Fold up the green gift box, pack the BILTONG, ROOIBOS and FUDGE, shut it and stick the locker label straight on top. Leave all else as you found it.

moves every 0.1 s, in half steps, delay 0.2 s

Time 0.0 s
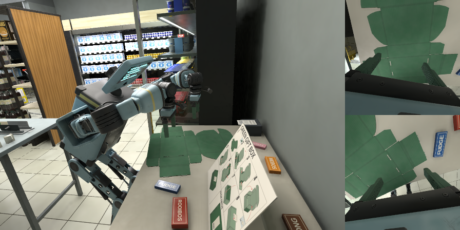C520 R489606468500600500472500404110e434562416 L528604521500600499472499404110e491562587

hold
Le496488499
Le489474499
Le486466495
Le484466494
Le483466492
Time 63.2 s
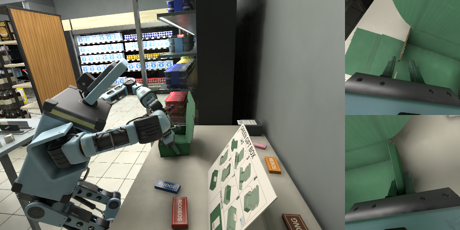C520 R498648483545589496500495400013e472574412 L493636543550586507511501401035e418567593

L436470516496506540500
L431490522498506533500
L429498522498504532500
L429500522498504532500
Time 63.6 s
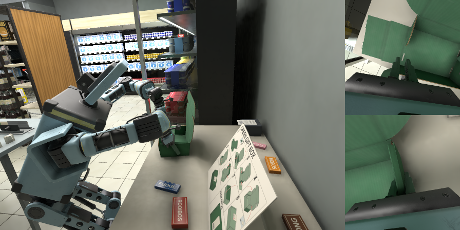C520 R498648483545589496500495400013e472573413 L482625546527596503507501400014e412565597

L430500524498504532500
L436514516498502523500e475504517
L445540502e479512516
L462562495501500504500e489520513
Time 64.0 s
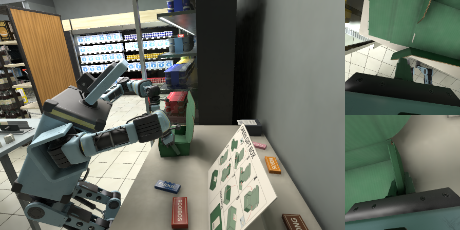C520 R498648483545589495500495400013e472573413 L464625551503600500504500400000e406566601

L483576496e505528505
L496582499e509530504
L500584502e513530501
L516562515
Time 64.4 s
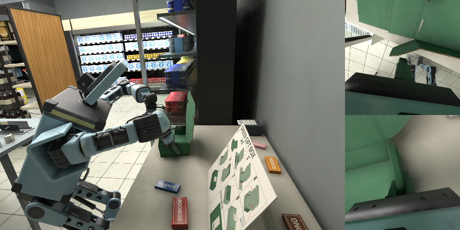C520 R498648483545589495500495400013e472573413 L457639550500600501504501400000e404570604

L542526537
L562500542
L568494530
L571494511
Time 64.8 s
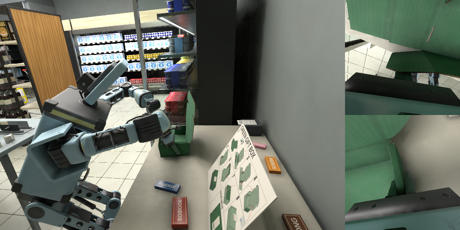C520 R498648483545589495500495400013e472573413 L463649555499600500504500400000e406575604

L570494493
L565496473e552496460
L557498457495500497500e549494459
L540500461493500498500
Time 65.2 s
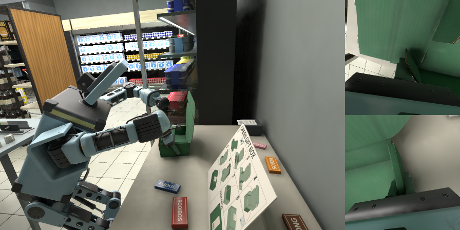C520 R498648483545589495500495400013e472573413 L477647556499600500503500400000e414576599

L518500481
hold
hold
hold
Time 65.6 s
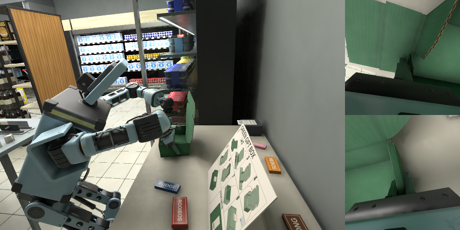C520 R498648483545589495500495400013e472573413 L484647550500600497503497400000e422575593

hold
hold
L502502501
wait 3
L507502471495500503500
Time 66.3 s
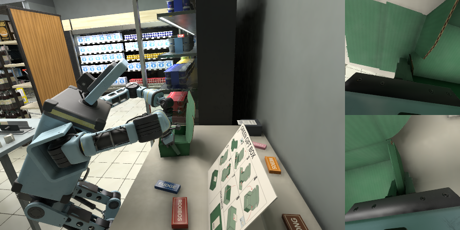C520 R498648483545589495500495400013e472573413 L484647550500600497503497400000e422575593

L512502441489500507500
R501522498499500496500 L501504432489502513500
L486506436494502516500
L471506443504500516500
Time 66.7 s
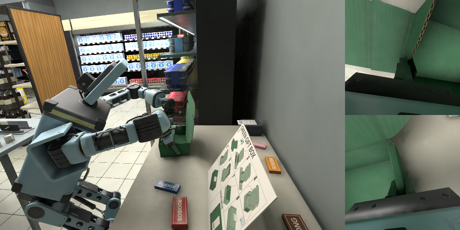C520 R498648483545589495500495400013e472573413 L485647542497600492503492400000e425576590

L462506454509500512500
L475504473508500506500
L494496493e502488493
L510462499e499476494
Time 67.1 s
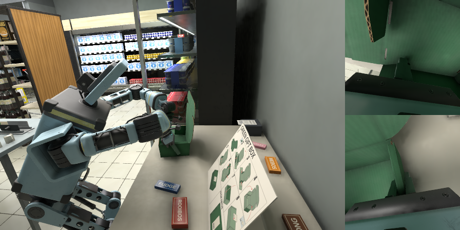C520 R498648483545589495499495400013e472573413 L479648531487599495503496400000e430577584

L521428501500500498500e496464493
L521406501505500486500e484448500
L515402502510496475540e476442504
L515436511508466482540e481460505
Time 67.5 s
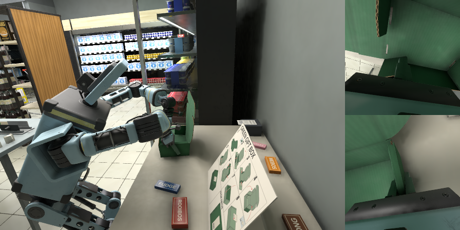C520 R498648483545589495499495400013e472573413 L481637531489599496504497400000e430572582

L518478520503434495540e490482502
L521498526500420500540e496488499
L519500526500418500540
L517498527500418500540
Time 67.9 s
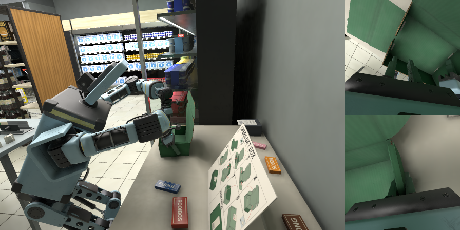C520 R498648483545589495499495400013e472573413 L484626534499600500536500407036e426563583

L517502527500418500528
L517502525500418500500e496490499
L515502525502420500500
L515502525502424500500
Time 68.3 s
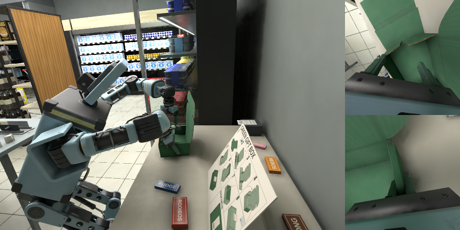C520 R498648483545589495499495400013e472573413 L487625539499600499584500446086e426562583

L514504521500434500500
L510502514500456500500
L506500507500476500500
hold
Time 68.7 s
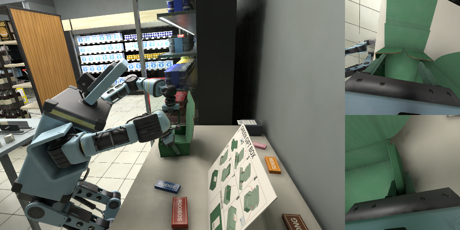C520 R498648483545589495499495400013e472573413 L490625544499600499600501496086e425560583

L502502501500498500500
hold
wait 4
L502520501500508500500
L505534503500514500500
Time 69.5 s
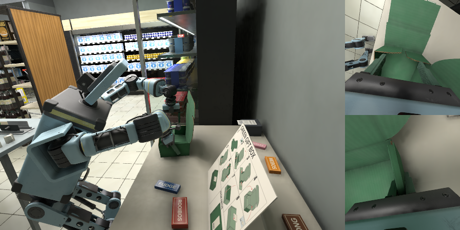C520 R498648483545589495499495400013e472573413 L490625545500600499600500503086e425560583

L502532501500510500500e506508499
L502520501500504500491
L502512500
L502510501500500500492
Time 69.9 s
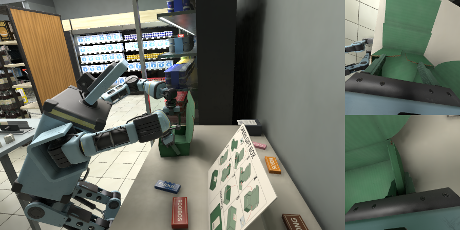C520 R498648483545589495499495400013e472573413 L491630545500600499600500497086e426562583

L502512500
L502514501
hold
hold
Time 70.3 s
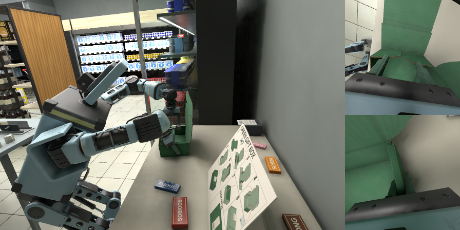C520 R498648483545589495499495400013e472573413 L491631545500600500600500496072e426562583

hold
L502518500500500502491
L502520500
hold
L500516502
hold
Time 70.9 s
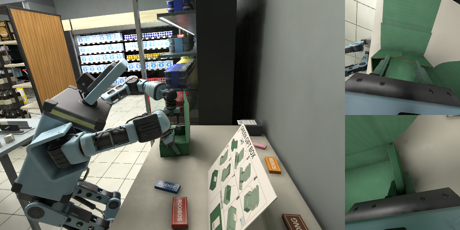C520 R498648483545589495499495400013e472573413 L491632545501600500600499496062e426563583

hold
R501526498499496496500
R501530498499492496500
R503534495
R503536495497496497512
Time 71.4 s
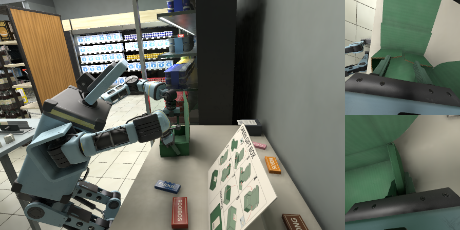C520 R498648483546589496500495400013e472574413 L491632545501600500600499496062e426563583

R502532491495498497500
R503532487493498496516
R504532484490500494500
R504532484490500494500
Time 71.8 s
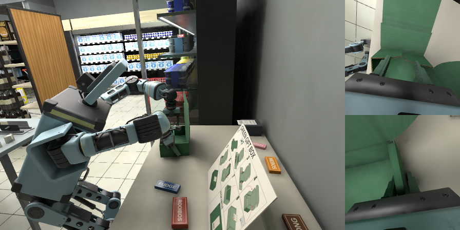C520 R498649483545589496502494400025e472574412 L491632545501600500600499496062e426563583

R505532486
hold
R504532493
hold
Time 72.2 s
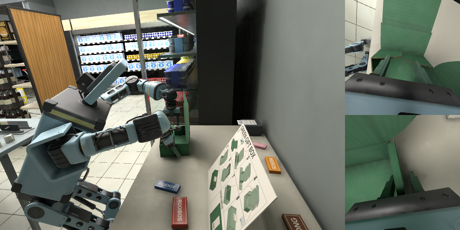C520 R498649481545589492502490400037e472574413 L491632545501600500600499496062e426563583

R505530495499498494497
R505516503511498493500
R505502511519500493500
R504500507515500494500
R503502503
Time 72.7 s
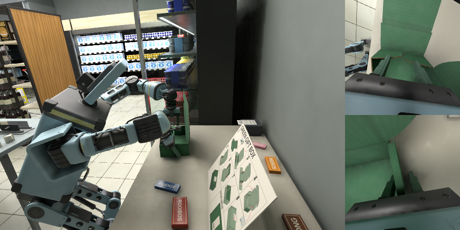C520 R498649482544589496503494400034e472574411 L491632545501600500600499496062e426563583

R502504501
hold
R502504500500498500492 L502512500
R501500498500500515500 L502496500
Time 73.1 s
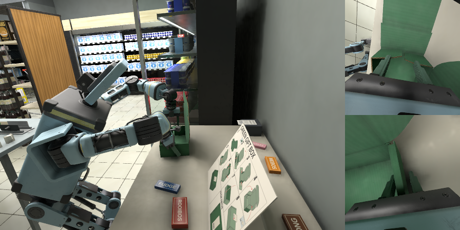C520 R498649483546589501502500400034e472574409 L491632545501600500600499496062e426563583

R499494496499500529500 L500478500
R494492500500498533500 L490464502
R486492501500498531500 L478462503500504500540
R484494500500500531500 L484478502498526500540
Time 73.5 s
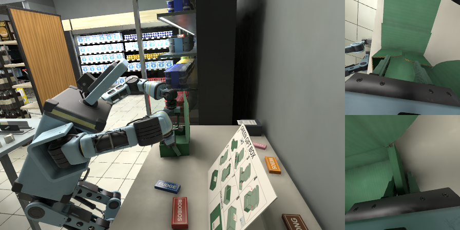C520 R498648482536593501502500400026e472575408 L491630545500600500600500496063e426562583

R485496500500500531500 L496494501498552500539
R487498499500500531500 L502500500498564499500e499506504
R487496499501500529474 L500500500498566499500
R490498501500500516500 L500500498498566499500
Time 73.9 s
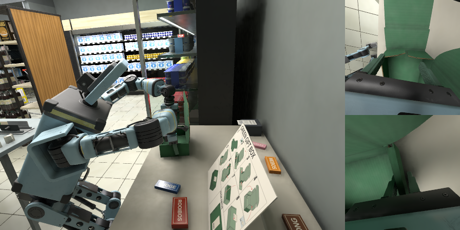C520 R495647482513599501503500400026e472577408 L488625545500600499597500476100e423561586

R497500497500500506500 L500500498498566499500
R500502477 L500500500498564499500
R500502452e497492455 L500500500498564499500e502506501
R501502432 L502500500500566498500
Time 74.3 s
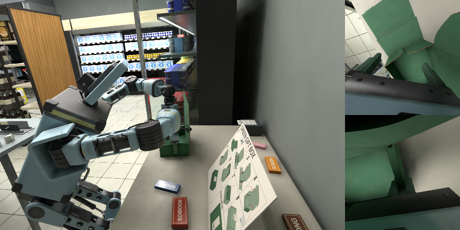C520 R493646482500600501503501400013e473579408 L488625545501600497573497432110e423563587

R503502421 L501500498500566498500
R502502419 L500500500498564499500
R501502421 L502506500498560500500
R501502432 L510534498500538500500
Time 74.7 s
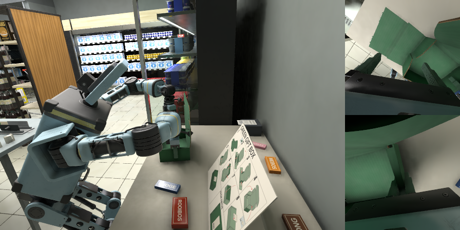C520 R493646469500600501503501400012e471578395 L488625545501600496531496405110e423565588

R502502444 L517562494e520524489
R502508468 L518572498e516528492
R499512490 L514566499e511526495
L508546500
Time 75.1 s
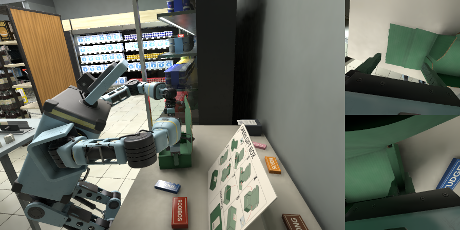C520 R494646454500600501503501400012e468578382 L490632544499600495502495400110e426570587

L504524499
L502510500
hold
hold
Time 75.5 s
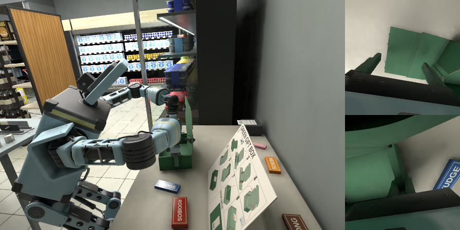C520 R494646453500600501503501400012e468579380 L492642544499600495503495400110e428574586

hold
hold
L498516500
L498534500498500500500
L498542500498500499500
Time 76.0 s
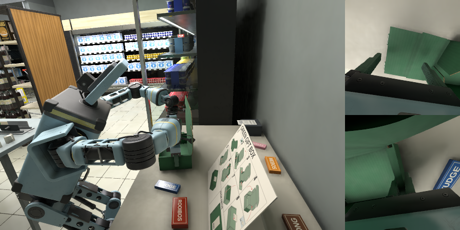C520 R494646452500600501503501400012e468579380 L492642544500600495503495400110e428574586

L498538499
L499522482
L502506467
L501490465
